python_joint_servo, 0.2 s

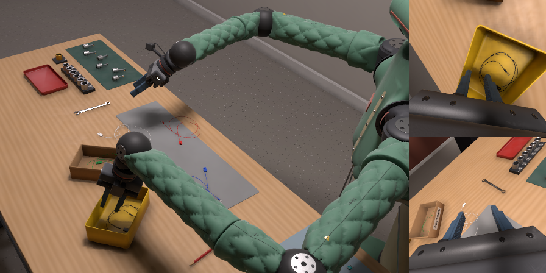R joints 88 27 -83 97 -133 65 67, 936 57 985, 74 26 -63, 23 -96 -12, 60. L joints 82 67 -77 100 -109 83 -48, 833 523 909, 34 12 -93, -92 -15 -35, 30. Torso joints 533. Camera 385 1342 1857, 18 -77 -61, -97 -25 3
right.servo_j([1.533, 0.469, -1.444, 1.699, -2.329, 1.137, 1.176])
right.gripper.move(0.060)
left.servo_j([1.433, 1.173, -1.338, 1.742, -1.901, 1.450, -0.834])
left.gripper.move(0.030)
torso.move(0.533)

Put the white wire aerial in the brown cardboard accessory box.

left.servo_j([1.442, 1.209, -1.321, 1.818, -1.978, 1.416, -0.791])
left.gripper.move(0.035)
